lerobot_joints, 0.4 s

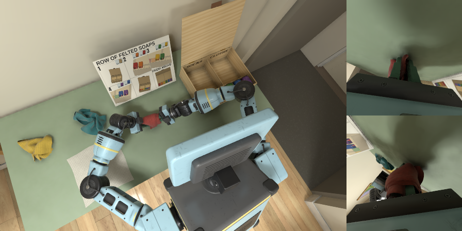R joints 131 26 -121 105 48 1 169, 523 61 867, 20 87 -46, -65 -23 -72, 7. L joints 102 39 -73 91 -74 73 -57, 532 99 840, -14 -59 -79, 97 -23 0, 18. Torso joints 338. Base. Camera 268 181 1868, 21 -23 -95, -49 -87 10
{"right_j1.pos": 131.5, "right_j2.pos": 25.8, "right_j3.pos": -121.3, "right_j4.pos": 104.6, "right_j5.pos": 48.2, "right_j6.pos": 1.3, "right_j7.pos": 169.3, "right_grip.pos": 7, "left_j1.pos": 102.4, "left_j2.pos": 38.8, "left_j3.pos": -73.0, "left_j4.pos": 91.4, "left_j5.pos": -74.1, "left_j6.pos": 72.8, "left_j7.pos": -57.3, "left_grip.pos": 16, "t1.pos": 338.5, "forward.pos": 0.0, "left.pos": 0.0, "turn_left.pos": 0.0}

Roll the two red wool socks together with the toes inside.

{"right_j1.pos": 130.6, "right_j2.pos": 26.0, "right_j3.pos": -121.1, "right_j4.pos": 104.3, "right_j5.pos": 42.6, "right_j6.pos": 1.5, "right_j7.pos": 162.7, "right_grip.pos": 8, "left_j1.pos": 102.4, "left_j2.pos": 38.8, "left_j3.pos": -73.0, "left_j4.pos": 91.3, "left_j5.pos": -74.1, "left_j6.pos": 72.8, "left_j7.pos": -57.3, "left_grip.pos": 13, "t1.pos": 338.5, "forward.pos": 0.1, "left.pos": -0.2, "turn_left.pos": 0.0}
